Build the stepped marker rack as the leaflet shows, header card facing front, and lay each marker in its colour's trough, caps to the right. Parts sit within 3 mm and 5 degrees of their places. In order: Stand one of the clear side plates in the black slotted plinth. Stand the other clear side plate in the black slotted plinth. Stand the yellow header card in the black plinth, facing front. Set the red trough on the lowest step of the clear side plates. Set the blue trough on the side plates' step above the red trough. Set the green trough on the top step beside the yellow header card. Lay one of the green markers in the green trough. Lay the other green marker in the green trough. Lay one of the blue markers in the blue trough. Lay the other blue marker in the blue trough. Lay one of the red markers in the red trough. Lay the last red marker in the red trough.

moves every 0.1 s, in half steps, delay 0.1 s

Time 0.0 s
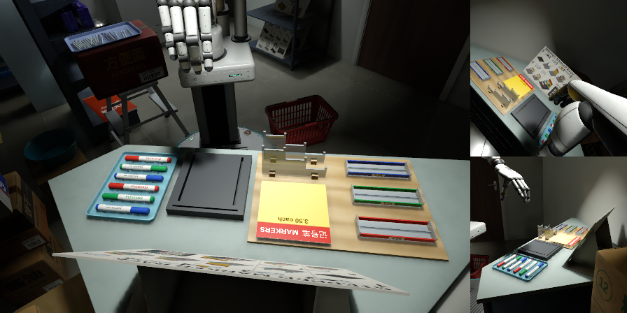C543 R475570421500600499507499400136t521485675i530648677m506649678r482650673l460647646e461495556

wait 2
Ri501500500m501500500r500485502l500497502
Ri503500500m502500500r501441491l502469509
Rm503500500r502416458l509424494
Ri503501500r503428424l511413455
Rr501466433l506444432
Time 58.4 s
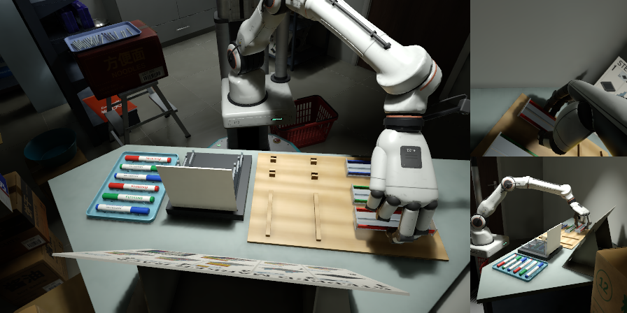C543 R572631340500600500485500401041t521535676i534598678m509598678r486557586l470557578e527555465

R413478595
R412480601r500501496l500501497
R410482601
R410482601
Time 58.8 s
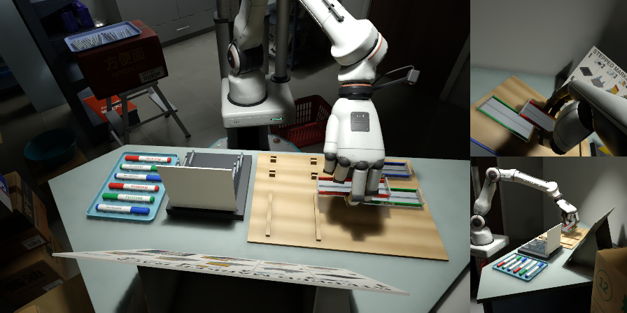C543 R553627361501600499485499401041t521535676i534598678m509598678r486558582l469558574e516540485

R410482601r499502499l500501499
R410482597
R401486592
R391486580t501509498r500502499
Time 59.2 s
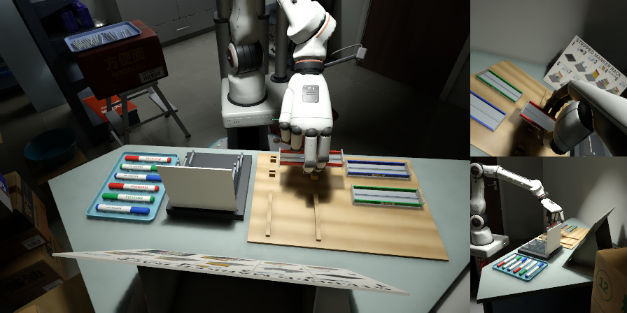C543 R534624383501600498485498401041t521535676i534598678m509598678r486560580l469559573e504532509

R382490558
R373494541
R369496527
R365496521
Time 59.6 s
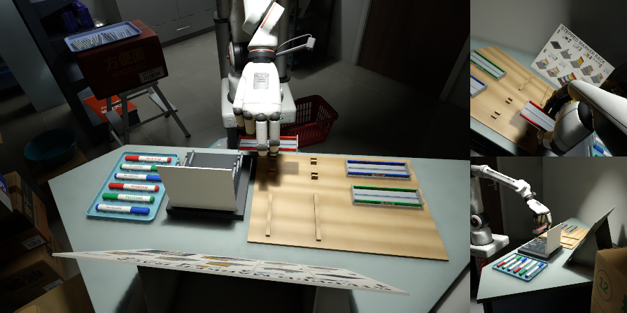C543 R504622395501600499485499401041t522535676i534598678m509598678r486561580l469559572e501533529

R372506515502500502500
R388518506
R412524499
R436522496
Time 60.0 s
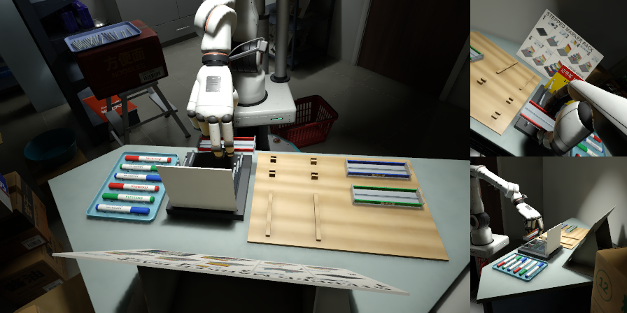C543 R482625397501600500486500401041t522535676i534598678m509598678r486561580l469559572e503532528

R464514495
R484506499
R494500500
hold
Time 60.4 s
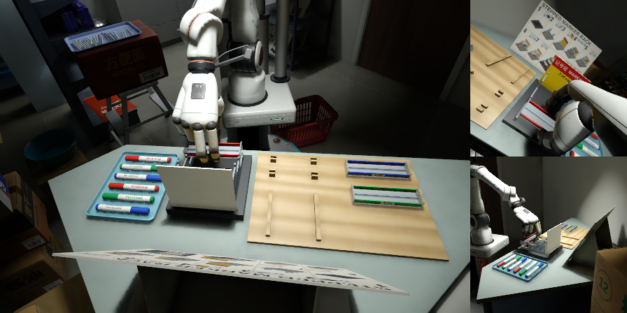C543 R475627397500600500485500401041t522535676i534598678m509598678r486561580l469559572e503532524

hold
hold
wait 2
R502500500
hold
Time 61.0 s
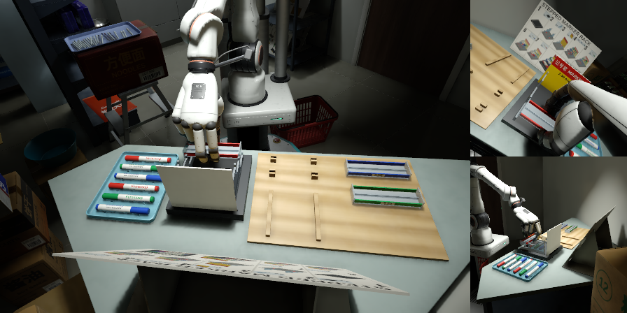C543 R475627397500600500485500401041t522535676i534598678m509598678r486561580l469559572e503532524

hold
hold
R502500500498500498500
R504504498498498496500
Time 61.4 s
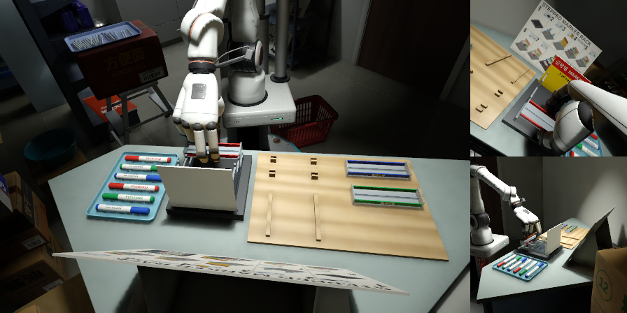C543 R475628396500600500485500401041t522535676i534598678m509598678r486561580l469559572e503532524

R502504494498498494500
R500506492498498496500t502509499i499496499m499495498
R498508494
R500508498
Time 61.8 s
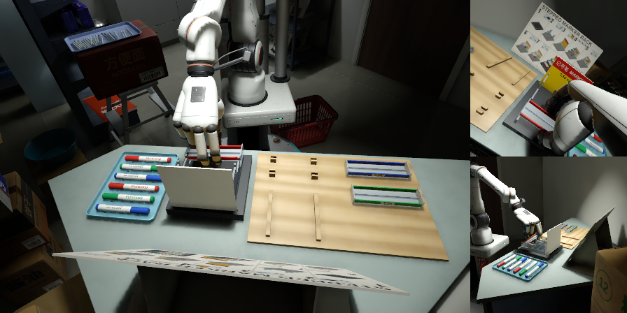C543 R476629395503600499487499401041t522535676i534598678m509597677r486561580l469559572e503532522

R500508500
R500508500
R500506502
R500504502
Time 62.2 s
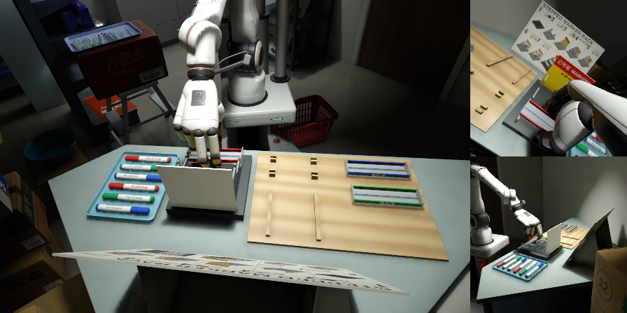C543 R476631395503600499487499401041t522535677i533598677m509597677r486561580l469559572e502532521

R504502502
R504502500
R504504500500500504500t500509498
R502506502500500506500
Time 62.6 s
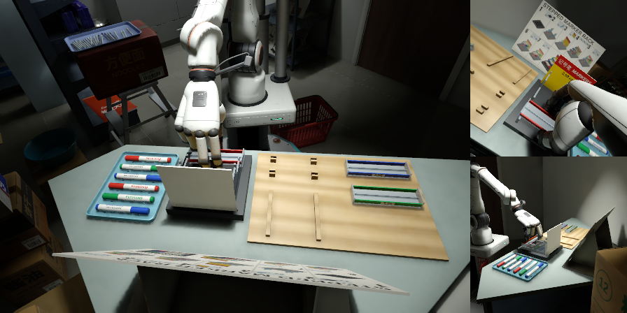C543 R476632395502600498487499401041t522535677i533598677m509597677r486561580l469559572e502532521

R500506502500500506500
hold
hold
R500500502
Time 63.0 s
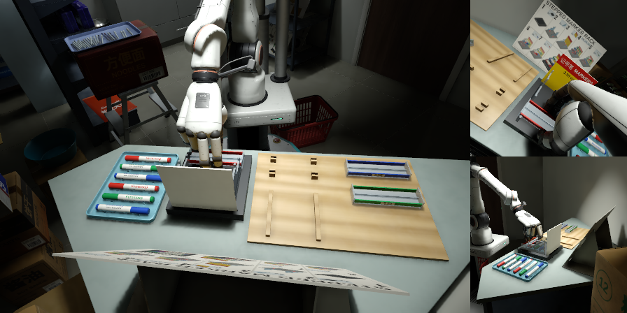C543 R476633395499600499487499401041t522535676i533598677m508597677r486561580l469559572e502532522

Rt500504500i500498500m500498500
R500498500t500499500i500501500m500501500
hold
Rt500498500i500502500m500502500
Rt500498500i500502500m500502500
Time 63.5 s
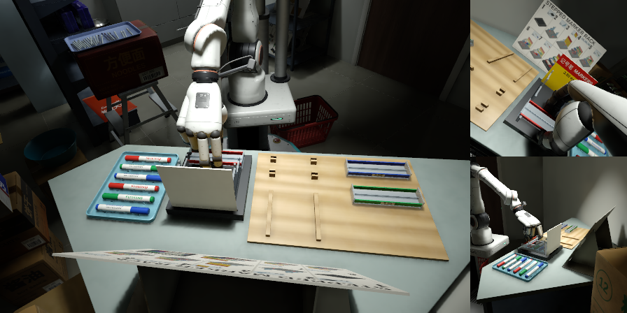C543 R477633395499600499487499401044t522533677i533599678m509598678r486561580l469559572e502532522

Rt500497500i500504500m500503500
Rt500494500i500506500m500507500r500500504l500500503
R500494502r500499506l501497507
R500466502r500498505l500498505
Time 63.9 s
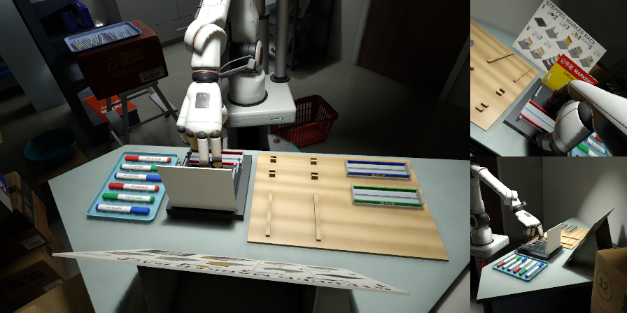C543 R477633395499600499487499401056t522528677i533605678m509605678r486561583l469559575e502532522

R504434500r500497509l501497507
R540428495l501499506
R584442491r500498506
R614468488r500500503
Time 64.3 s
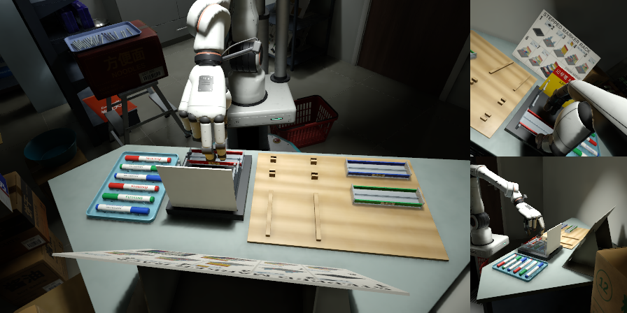C543 R486619394499600498486498401058t522527677i533606678m509606678r486558592l470556583e503532527

R628490485502500500500r500499502l500500501
R634502485
R634504485500500498500
R636508487
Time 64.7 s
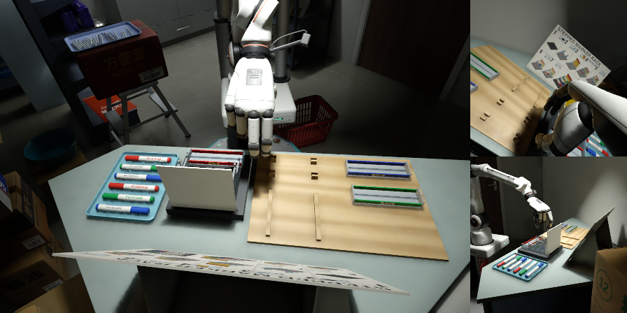C543 R510618391498600499486499401058t522527677i533606678m509606678r486557594l469556584e501532526

R634512485
R634518485
R632520485
R632520487502500496500
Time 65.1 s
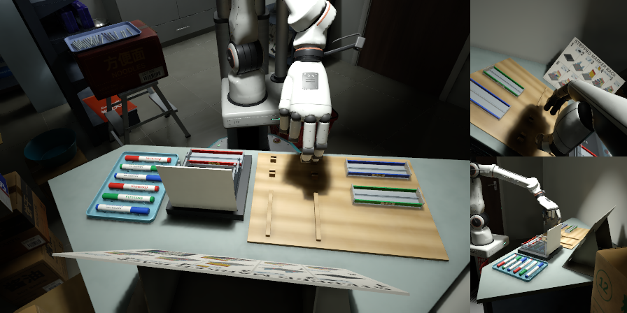C543 R540621387498600499485499401058t522527677i533606678m509606678r486557594l469556584e502532515

R630518487
R624518487
R612518488
R594514491
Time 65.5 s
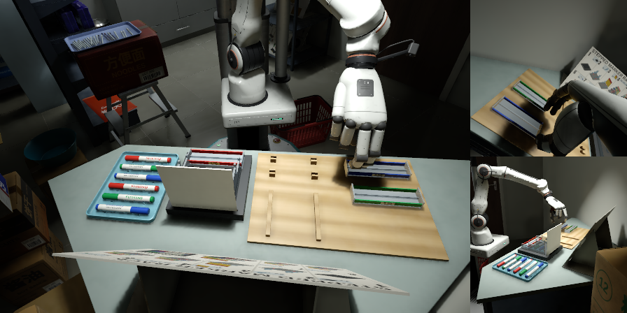C543 R568625384499600500485500401058t522527677i533606678m509606678r486557594l469556584e512534502

R570510493
R536504497
R510500500
R498496500
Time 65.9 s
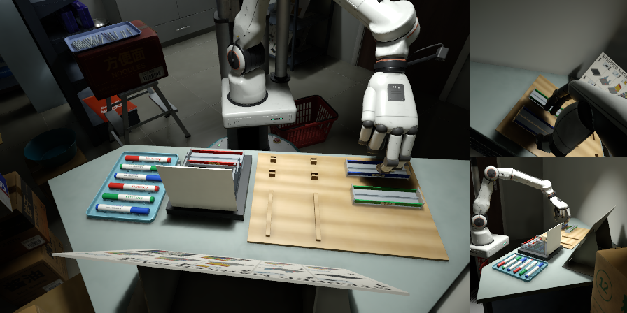C543 R581628382499600500485500401058t522527677i533606678m509606678r486557594l469556584e520537494

R496496500500502498500
hold
hold
hold
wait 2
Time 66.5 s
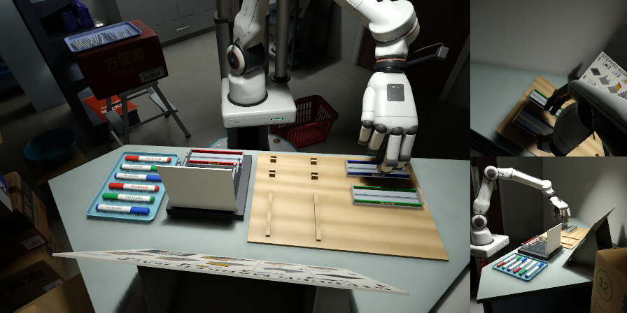C543 R581627382500600500485500401058t522527677i533606678m509606678r486557594l469556584e520537494

R496496502
hold
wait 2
R498526502
R500552500498498500500
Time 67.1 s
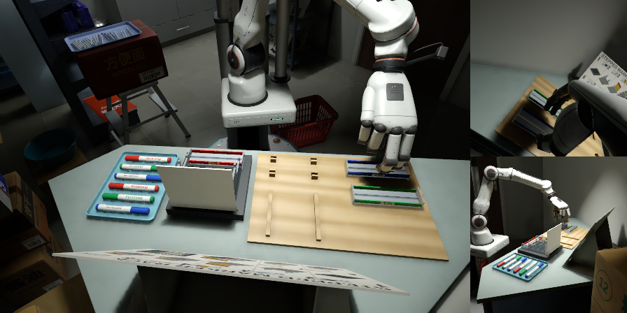C543 R581627382500600500485500401058t522527677i533606678m509606678r486557594l469556584e520537495

R498558500
R498540502
R496522504
hold
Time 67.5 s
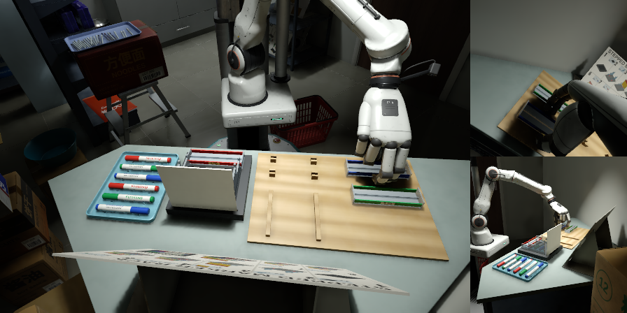C543 R581638382500600500485500401058t522527677i533606678m509607678r486557594l469556584e522538492

hold
R498498500
Rt499503500i500498500m500498500
Rt499509500i500493500m500492500
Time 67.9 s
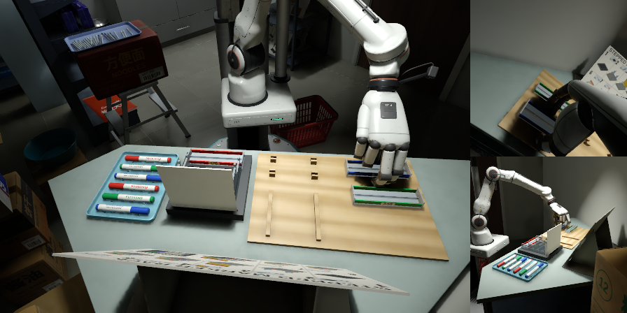C543 R581639382500600499485499401058t522527677i533606678m509606678r486557594l469556584e522538492

Rt500512500i500489500m500489500
Rt500511500i500489500m500488500
Rt500501500i500501500m501500500l501500500
Rt500504499i500501500m500501499r500501498l501500498
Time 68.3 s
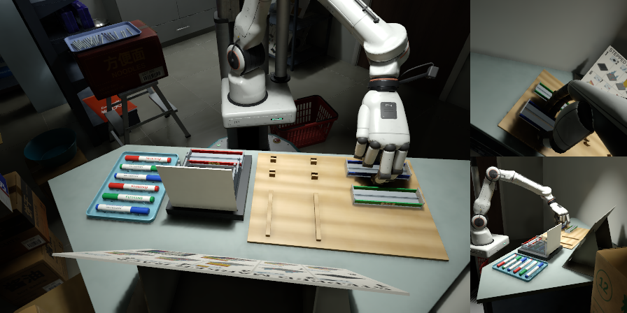C543 R581639382500600499485499401042t521534677i534597678m509597679r486557594l469556584e522538492

Rt501509497i499500499m500499498r500500496l501501496
Ri499497499r500500496
R498492502t501509498i499494499m500493499r500500496l501501496
R490464500r500500496l501501497
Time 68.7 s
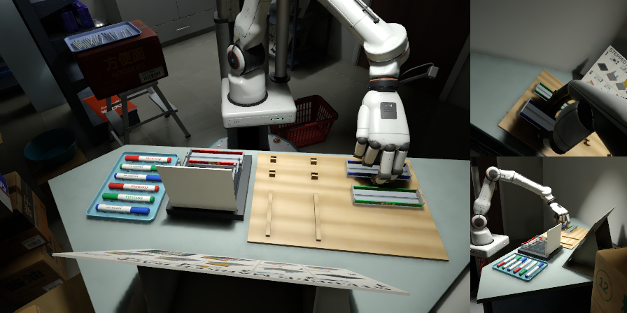C543 R581639382500600499485499401042t522536676i533600678m509599678r486557589l470557580e522538492

R472434499i500494499r500500496l500501497
R432432497m500495498r500501496l500500497
R392446494r499501496l500501497
R372458491
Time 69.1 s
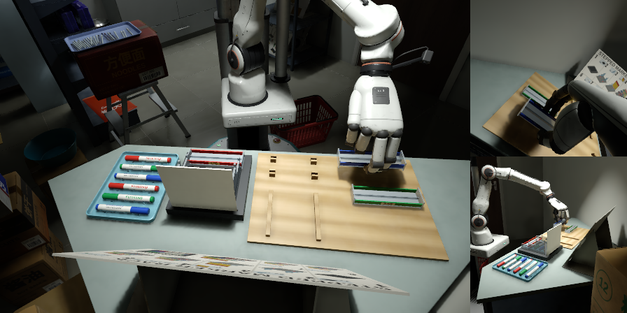C543 R571628381500600499485499401041t522535676i534598678m509598678r486557585l470558577e517536497

R372460491r499501496l500501497
R370462491
R370462493t500510498r500502497l500501497
R368466497
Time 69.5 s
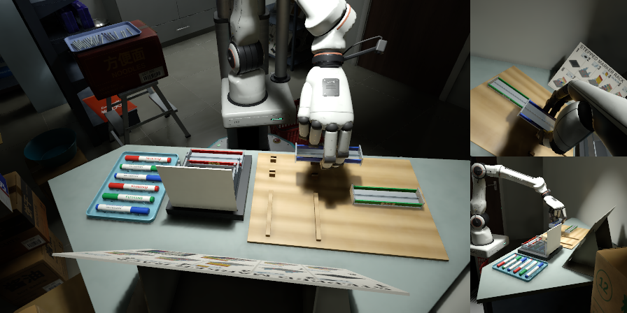C543 R543619379501600499486499401041t522535676i534598678m509598678r486558581l469559573e506533506

R368472501
R368482509r499502499
R364490515
R365494519
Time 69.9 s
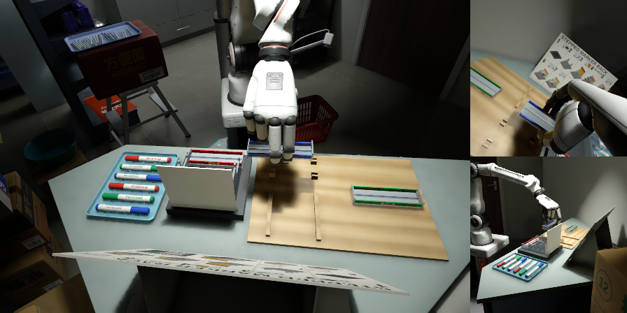C543 R514614380501600499486499401041t521535676i534598678m509598678r486560579l469560572e502532514

R367498519502502502500
R378506514
R388518508
R414524501500500502500
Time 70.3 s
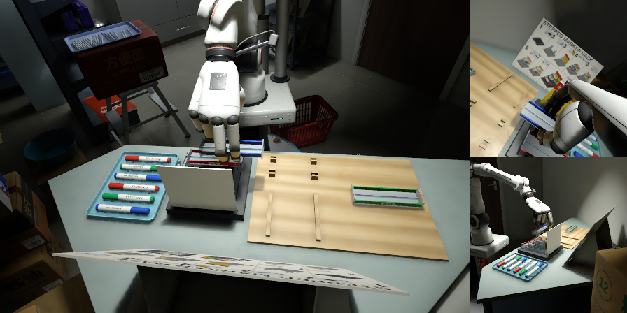C543 R486615383501600500485500401041t521535676i534598678m509598678r485561579l469560572e501532517

R440524496
R468516497
R486506501
hold
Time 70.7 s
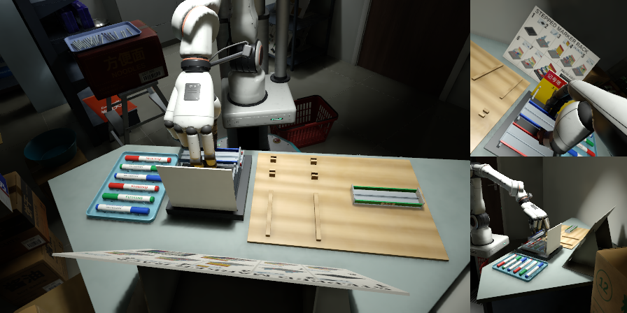C543 R474620383501600500486500401041t521535676i534598678m509598678r485561579l469560572e500532514

hold
hold
hold
hold
R502500500
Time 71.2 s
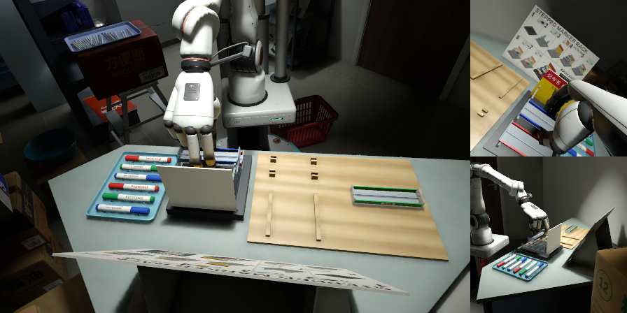C543 R474620383500600500485500401041t521535676i534598678m509598678r485561579l469560572e500532514

hold
hold
R500498502
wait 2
R498502500498500494500
R494506498496498490500
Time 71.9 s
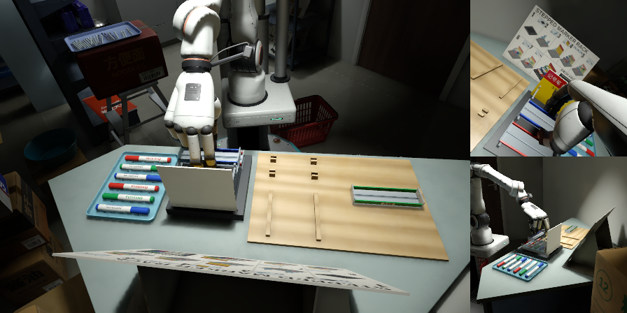C543 R474620383500600500485500401041t521535676i534598678m509598678r485561579l469560572e500532514

R492508496
R496508496
R500508498
R500508500
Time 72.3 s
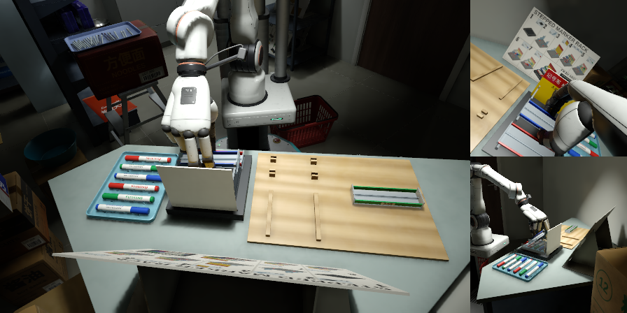C543 R474622382504600498486499401041t521535676i534598678m509598678r485561579l469560572e499532512

R500506500
R500506500
R502504502
R504502502
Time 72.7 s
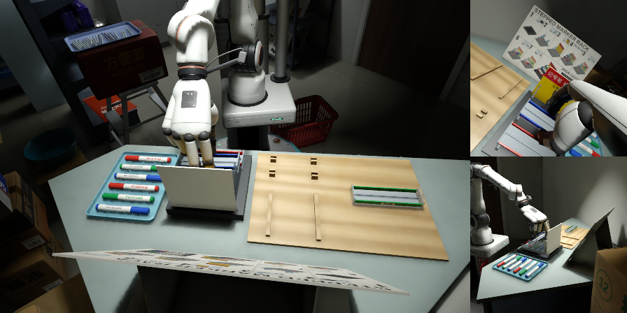C543 R474623382504600498486499401041t521535676i534598678m509598677r485561579l469560572e499532511

R506500502500500502500
R504504502500500506500
R502506502500500506500
R500506502500500504500
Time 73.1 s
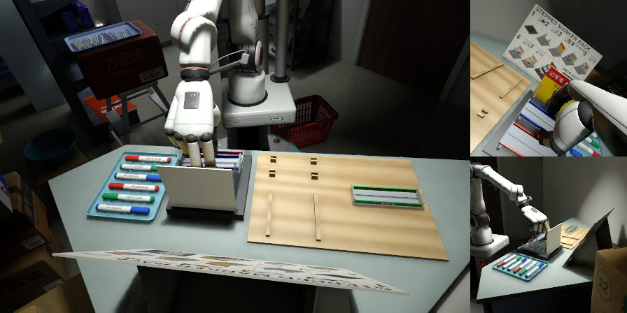C543 R474624382502600498486499401041t521535676i534598678m509598677r485561579l469560572e499532512

Rt501509499
hold
hold
Rt501505499i500498500m500497500
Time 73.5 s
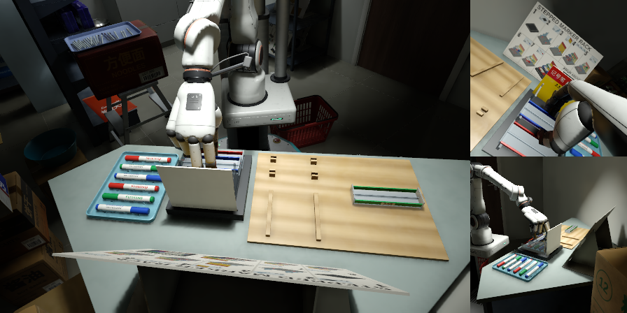C543 R474625382501600498486498401041t521535677i534598678m509598677r485561579l469560572e499532512

R500498502t500501500i500499500m500499500
Rt500499500i500501500m500501500
Rt500498500i500501500m500502500
Rt500498500i500502500m500502500
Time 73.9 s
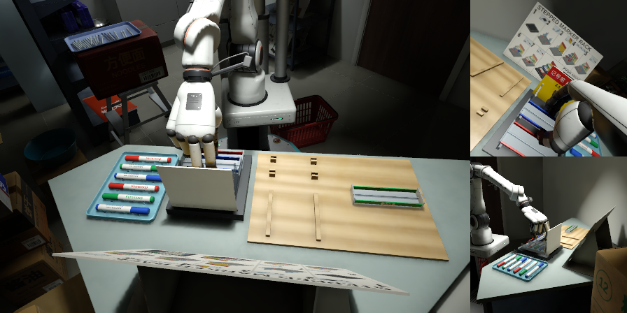C543 R474625382501600498486499401044t522534677i534600678m509599678r485561579l469560572e500532512

Rt500497500i500503500m500503500
Rt500494500i500507500m500506500r500499502l500499502
R498490500t500494500i500505500m500506500r500497509l501497508
R498460500r500499507l501498505
R510432500500496502500i500501500r500499504l501498508
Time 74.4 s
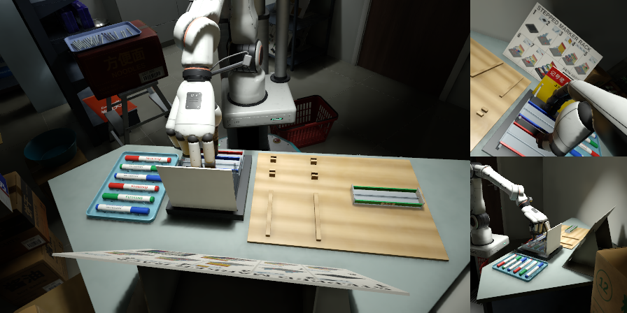C543 R474624382501600499486499401057t521528677i534606678m509606678r485558585l469557577e500532512

R546428494496484504500r500500503l501499506
R586446487494472506500r500501504
R613470480494462508500r500501504
R627492479492456510500r500500503l501500501
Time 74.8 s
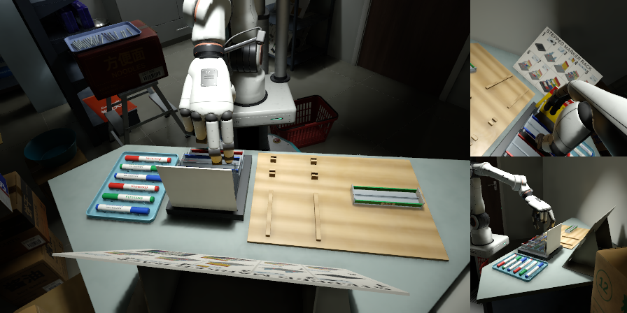C543 R487610379497600495501495400059t521527677i534606678m509607678r486559590l469556583e501532516

R633506479490452510500
R633512481490450508500r500499502
R629518481490448508500
R629522483488444508500r500499501
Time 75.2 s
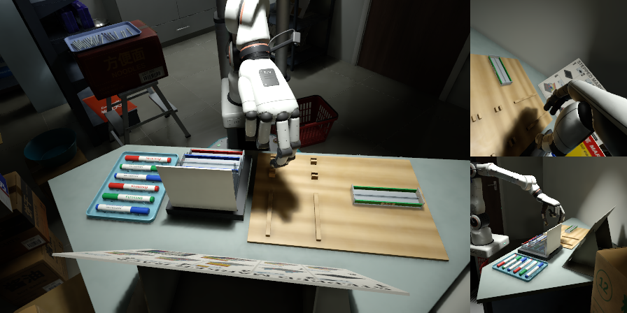C543 R515611374490599487537492407059t521527677i534606678m509607678r486558592l470556584e501532513

R630530485488440508500r500499501
R626536485488440510500
R626538485486438511500
R624538487486438509500
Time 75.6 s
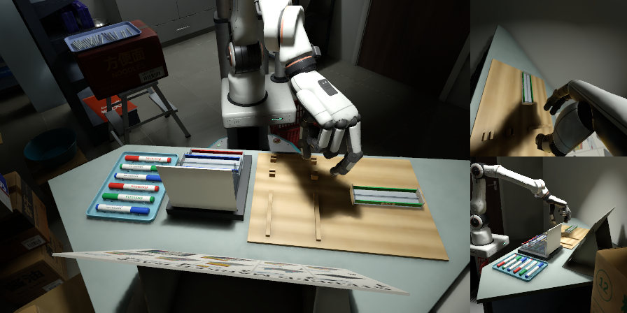C543 R547619369488595473578492438059t521527677i534607678m509607678r486557594l470556584e505534501

R620538488488440508500
R614536486488444508500
R596530488490452506500
R568520493494464502500
